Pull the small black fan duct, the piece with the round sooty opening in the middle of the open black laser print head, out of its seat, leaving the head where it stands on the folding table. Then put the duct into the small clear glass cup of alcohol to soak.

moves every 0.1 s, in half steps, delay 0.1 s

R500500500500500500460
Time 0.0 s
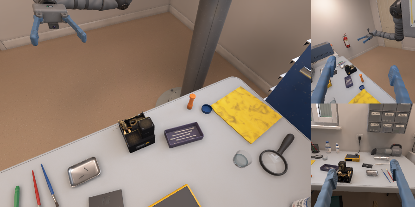C552 R430583375546511412414479453124e461596486 L625557381400507504507543590124e707579456

R513510490507502502460
R535528478515504505460
R559548463528506509500
R578562451538510511500
R591570445545512513460
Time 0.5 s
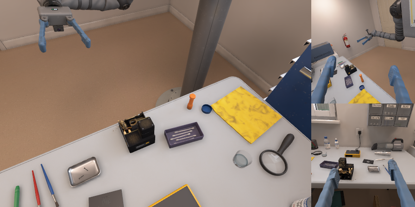C552 R436587371544521412414481453103e462597487 L625557381400507504507543590124e707579456

R596574442546512514460e499500499
R598576443548512516460e488496484
R599578442549512514460
R601578441549512514460
R601582438548512513460
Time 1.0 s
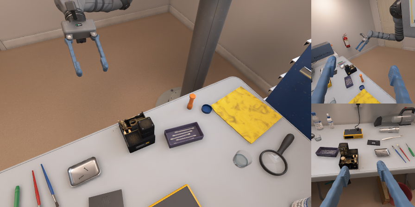C552 R455603360533552421412488455052e462596486 L625557381400507504507543590124e707579456

R598584438546512514466
R594584439545512513500e463484397
R582576444539512512500
R566564454531510509500e477484406
R545546469521506508500e481480433
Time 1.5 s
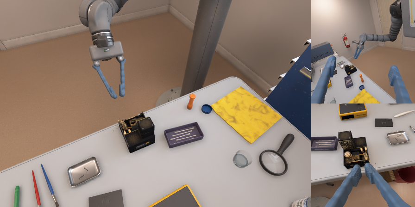C552 R475620346522577440409494459009e453592465 L625557381400507504507543590124e707579456

R525526482
hold
hold
hold
hold
R509502483
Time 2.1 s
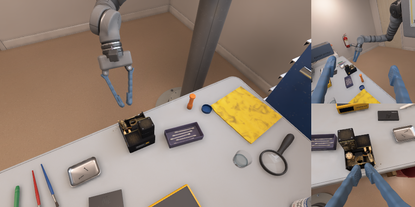C552 R478623344519581444408494460009e451591461 L625557381400507504507543590124e707579456

R516506468499500499500
R524514453494502497500
R527522450493502496500
R524530455
R519534465494500497500
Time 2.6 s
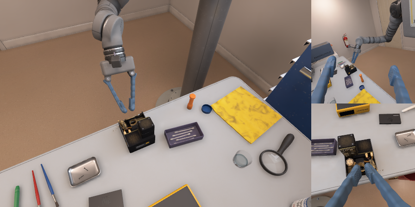C552 R481625338520579442408495461009e454593456 L625557381400507504507543590124e707579456

R512534475
R506530486
R503526492
R500522497
R497518497
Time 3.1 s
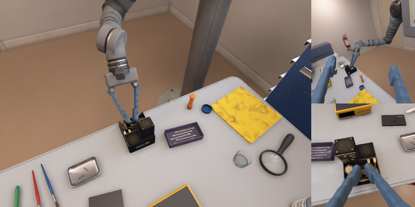C552 R484631333521578441408495461009e458596453 L625557381400507504507543590124e707579456

R494514497
R494512497
R494512497
R496512498
R496512498
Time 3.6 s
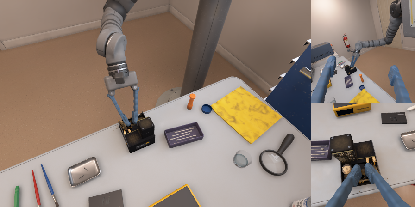C552 R483634333521578441408495461009e459597453 L625557381400507504507543590124e707579456

R497512500
R499512499e510508502
hold
hold
R500506500
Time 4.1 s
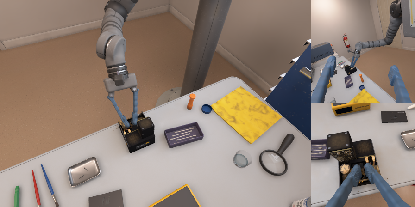C552 R483636332521577440408495461008e460598454 L625557381400507504507543590124e707579456

hold
hold
R500506500500500500492
hold
hold
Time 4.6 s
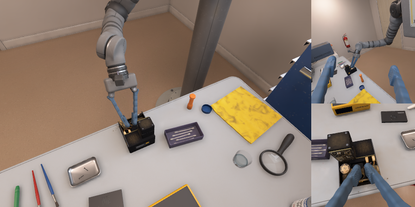C552 R483636332521577440408495461008e460598454 L625557381400507504507543590124e707579456

hold
R500504500
hold
R500502500
R501498501
R501494501
R501488501
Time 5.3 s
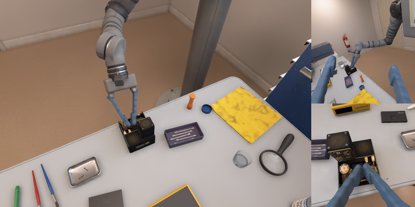C552 R483636332521577440408495461001e460598454 L625557381400507504507543590124e707579456

R501482499
R501478499501500501500
R503474500
R504466502
R504468504e480482497
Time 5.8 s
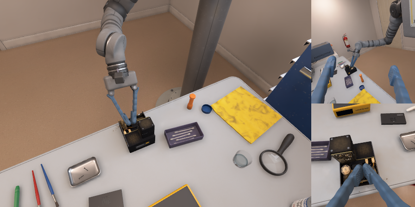C552 R483633332521578440408495461000e459597453 L625557381400507504507543590124e707579456

Re483484500
R501490501
hold
hold
hold
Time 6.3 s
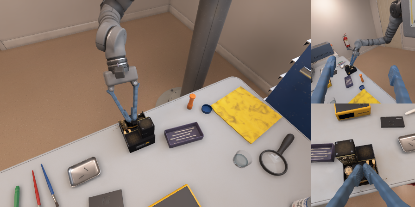C552 R484629333521578441408495461000e456595453 L625557381400507504507543590124e707579456

R504474507
R514448515
R532422525
R554412528500496500500e458454490
R580418524499492499500e464456476
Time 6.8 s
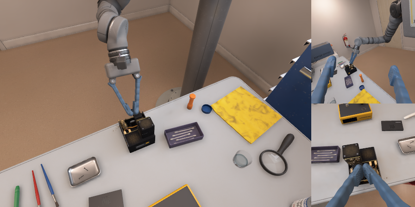C552 R486621335520578440408494461000e454592453 L625557381400507504507543590124e707579456

R604432514497486497500e480470464
R622454501493480496500e507496455
R629472488490476495500e527516450
R632488477486472494500e542530452
R632502468485470492500e555540453
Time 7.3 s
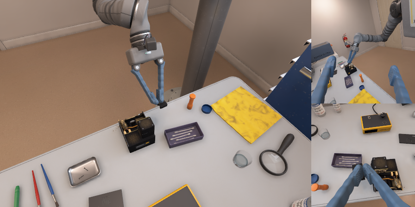C552 R508610336528575440413494452000e451588446 L625557381400507504507543590124e707579456

R631512461483470491500e565546458
R630522460485472490500
R629530458485476490500
R624538460485480490500
R617544464486486491500
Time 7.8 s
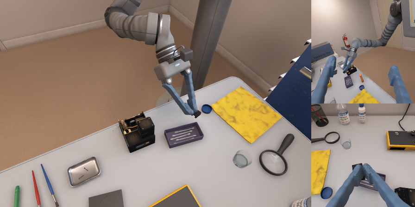C552 R533613329543567440423493437000e463596437 L625557381400507504507543590124e707579456

R608546469489490494500
R588544477493496496500e574540488
R568536485e562530493
R543524493
hold
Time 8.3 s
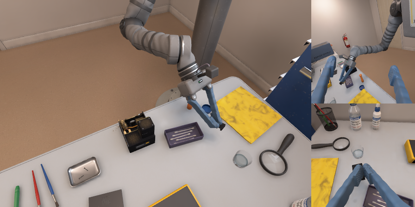C552 R552622323549562438426492433000e478604433 L625557381400507504507543590124e707579456

hold
hold
hold
R515502483497500497500
R529504464496500496500
R545508446492500494500
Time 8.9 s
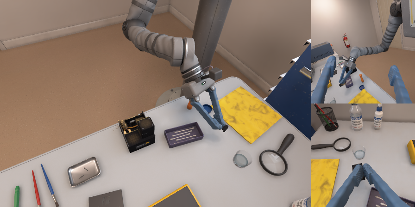C552 R554623323549561438426492433000e481606432 L625557381400507504507543590124e707579456

R551508438490500493500
R557510435490500493500
R557514435490500493500
R556518437490500493500
R550522442490500493500
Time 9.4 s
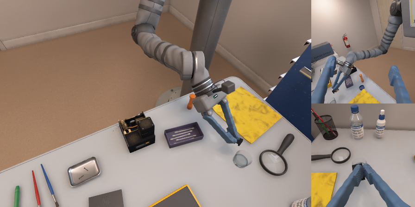C552 R564624311552555435426492433000e492607425 L625557381400507504507543590124e707579456

R540524454492500494500
R529524467
R516526482
R507524490
R502524496
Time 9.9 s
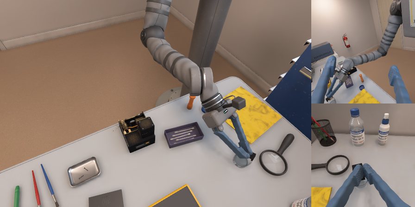C552 R572629302554550433426491433000e501607421 L625557381400507504507543590124e707579456

R501522499
hold
hold
hold
hold
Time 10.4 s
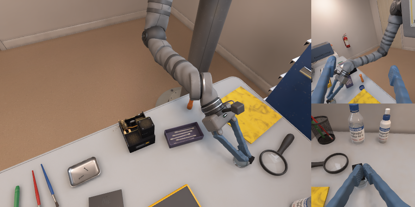C552 R572633301554550433426491434000e502608421 L625557381400507504507543590124e707579456

R500500500499500499512
hold
hold
R500500500500500500500
hold
hold
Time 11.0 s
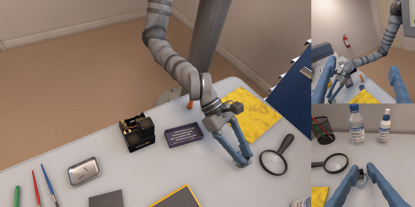C552 R572633301554550432426491434018e502608422 L625557381400507504507543590124e707579456

R499498501
R494484505503500503500
R487466515507500504500e487496498
R475446532510500507500
R462434547512500510500
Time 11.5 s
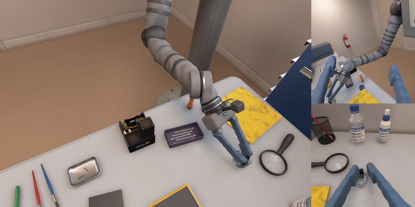C552 R571631302554551433426491433018e501607421 L625557381400507504507543590124e707579456

R450430561512500510500
R444434569512500510500
R447446566510500507500
R455458557508500506500
R471474539
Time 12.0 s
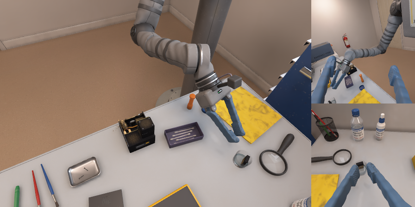C552 R562618313550559437426491433018e489605423 L625557381400507504507543590124e707579456

R484486521
hold
hold
hold
hold
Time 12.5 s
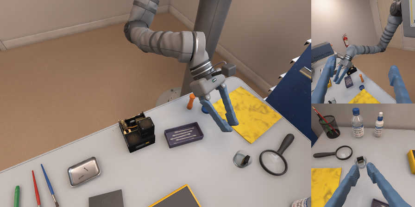C552 R559615318549561438426492433018e484603425 L625557381400507504507543590124e707579456

hold
hold
hold
hold
hold
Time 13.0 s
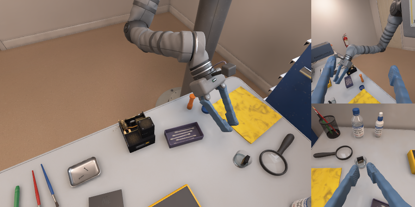C552 R559615318549561438426492433018e484603425 L625557381400507504507543590124e707579456

hold
hold
hold
hold
hold
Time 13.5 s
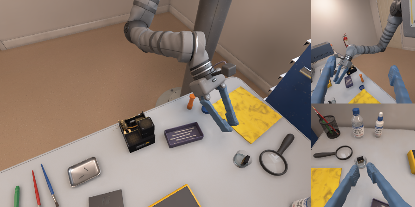C552 R559615318549561438426492433018e484603425 L625557381400507504507543590124e707579456

done
